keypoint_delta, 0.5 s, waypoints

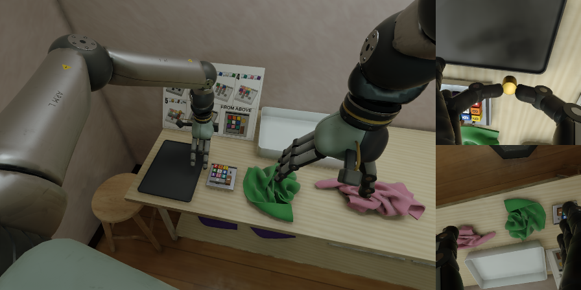R 192 322 212, 0 100 0, -93 0 35, 126, tips 0 -75 145, 23 74 147, 0 74 147, -23 74 147. L -52 594 523, -1 100 -5, 20 6 98, 13, tips 0 17 129, 23 -82 143, 0 -13 130, -23 -83 143. Base. Camera 1452, 0 74 68, 100 0 0

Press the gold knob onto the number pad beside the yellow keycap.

R501500499500500502500500502 L592494421495500488500502513t500497498i500500500m500505498r500499499 B500500500
